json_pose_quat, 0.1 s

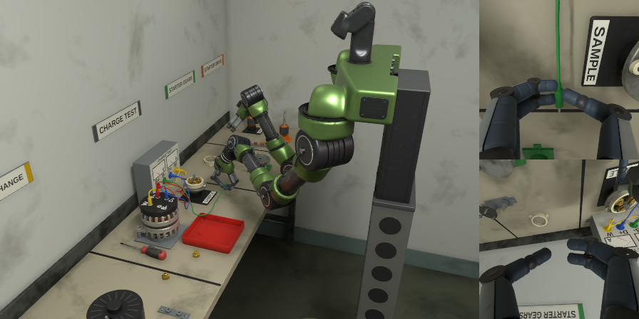R 582 -391 257, 56 -5 -82, 11 99 1, 21, tips 0 -19 129, 12 19 131, -12 18 130. L 559 -218 42, 0 0 -100, 100 -9 0, 5, tips 0 12 128, 12 -10 130, -12 -11 131. Base. Camera -63 1236 964, 32 -84 -44, -94 -35 -2
{"right": {"position": [0.582, -0.391, 0.257], "rotation": [0.296, 0.052, 0.954, -0.012], "gripper": 0.021, "thumb": [0.000, -0.019, 0.129], "index": [0.012, 0.019, 0.131], "middle": [-0.012, 0.018, 0.130]}, "left": {"position": [0.559, -0.218, 0.042], "rotation": [0.000, 0.737, 0.676, 0.001], "gripper": 0.005, "thumb": [0.000, 0.012, 0.128], "index": [0.012, -0.010, 0.130], "middle": [-0.012, -0.011, 0.131]}, "base": [0.000, 0.000, 0.000]}

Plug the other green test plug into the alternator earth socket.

{"right": {"thumb": [0.000, -0.019, 0.130], "index": [0.012, 0.020, 0.131]}, "left": {"position": [0.560, -0.217, 0.045], "rotation": [0.007, 0.728, 0.685, -0.011], "gripper": 0.000, "thumb": [0.000, 0.002, 0.123], "index": [0.012, -0.002, 0.126], "middle": [-0.012, -0.003, 0.126]}}
